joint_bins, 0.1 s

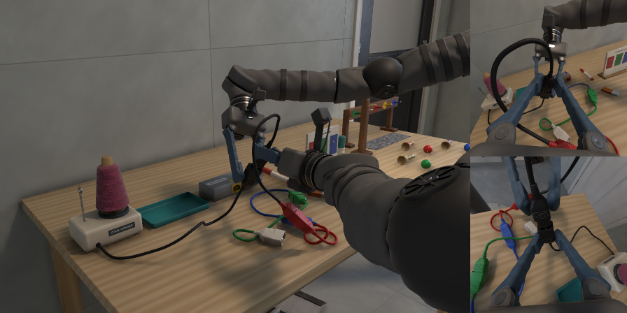R joints 65 -1 -38 34 119 -119 97, 619 41 893, -32 63 -71, 61 71 35, 25. L joints 57 51 -92 119 -30 -40 -88, 568 52 956, 78 -62 -11, -61 -70 -37, 23. Camera 291 784 1218, 41 -85 -32, -90 -43 -2

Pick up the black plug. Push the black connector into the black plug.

127 129 128 130 129 128 129 0 128 128 128 127 126 130 129 0
